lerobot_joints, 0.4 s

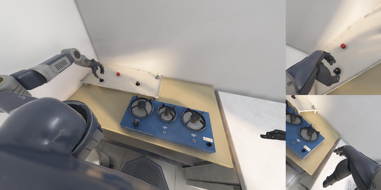R joints 86 57 -47 118 77 -103 -6, 368 -349 225, 0 -1 -100, 94 34 0, 96, tips 15 -12 123, 21 106 124, 4 106 125, -13 107 122, -28 104 102. L joints 89 92 -96 68 102 -49 -14, 465 607 150, 0 0 -100, -98 -19 0, 42, tips 15 -19 124, 24 -76 125, 7 -75 125, -10 -40 66, -22 -39 59. Torso joints 633. Base. Head 28 50. Camera 100 37 610, 57 30 -77, 47 -88 0
{"right_j1.pos": 86.0, "right_j2.pos": 57.3, "right_j3.pos": -46.8, "right_j4.pos": 118.5, "right_j5.pos": 77.4, "right_j6.pos": -103.1, "right_j7.pos": -6.3, "right_grip.pos": 100, "right_thumb_x.pos": 14.9, "right_thumb_y.pos": -12.0, "right_thumb_z.pos": 123.1, "right_index_x.pos": 21.1, "right_index_y.pos": 105.7, "right_index_z.pos": 124.2, "right_middle_x.pos": 4.0, "right_middle_y.pos": 106.3, "right_middle_z.pos": 125.3, "right_ring_x.pos": -12.5, "right_ring_y.pos": 106.7, "right_ring_z.pos": 121.6, "right_little_x.pos": -28.1, "right_little_y.pos": 104.4, "right_little_z.pos": 102.2, "left_j1.pos": 89.2, "left_j2.pos": 92.0, "left_j3.pos": -96.2, "left_j4.pos": 68.1, "left_j5.pos": 102.4, "left_j6.pos": -48.9, "left_j7.pos": -13.5, "left_grip.pos": 44, "left_thumb_x.pos": 15.3, "left_thumb_y.pos": -18.6, "left_thumb_z.pos": 124.1, "left_index_x.pos": 23.5, "left_index_y.pos": -75.6, "left_index_z.pos": 125.0, "left_middle_x.pos": 6.7, "left_middle_y.pos": -75.5, "left_middle_z.pos": 125.1, "left_ring_x.pos": -10.2, "left_ring_y.pos": -40.3, "left_ring_z.pos": 65.9, "left_little_x.pos": -21.7, "left_little_y.pos": -39.3, "left_little_z.pos": 59.3, "t1.pos": 632.8, "forward.pos": 0.0, "left.pos": 0.0, "turn_left.pos": 0.0, "pan.pos": 28.1, "tilt.pos": 50.0}

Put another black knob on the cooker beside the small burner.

{"right_j1.pos": 86.1, "right_j2.pos": 57.2, "right_j3.pos": -46.7, "right_j4.pos": 118.5, "right_j5.pos": 77.5, "right_j6.pos": -103.2, "right_j7.pos": -6.4, "right_grip.pos": 100, "right_thumb_x.pos": 14.9, "right_thumb_y.pos": -12.0, "right_thumb_z.pos": 123.1, "right_index_x.pos": 21.1, "right_index_y.pos": 105.6, "right_index_z.pos": 124.3, "right_middle_x.pos": 3.9, "right_middle_y.pos": 106.3, "right_middle_z.pos": 125.3, "right_ring_x.pos": -12.6, "right_ring_y.pos": 106.7, "right_ring_z.pos": 121.6, "right_little_x.pos": -28.2, "right_little_y.pos": 104.3, "right_little_z.pos": 102.2, "left_j1.pos": 85.2, "left_j2.pos": 88.4, "left_j3.pos": -98.0, "left_j4.pos": 60.4, "left_j5.pos": 98.5, "left_j6.pos": -45.6, "left_j7.pos": -10.2, "left_grip.pos": 44, "left_thumb_x.pos": 15.4, "left_thumb_y.pos": -18.7, "left_thumb_z.pos": 124.1, "left_index_x.pos": 23.5, "left_index_y.pos": -75.6, "left_index_z.pos": 124.9, "left_middle_x.pos": 6.6, "left_middle_y.pos": -75.5, "left_middle_z.pos": 125.1, "left_ring_x.pos": -10.3, "left_ring_y.pos": -40.5, "left_ring_z.pos": 65.2, "left_little_x.pos": -21.0, "left_little_y.pos": -39.4, "left_little_z.pos": 58.9, "t1.pos": 632.9, "forward.pos": 0.0, "left.pos": 0.0, "turn_left.pos": 0.0, "pan.pos": 27.9, "tilt.pos": 50.0}
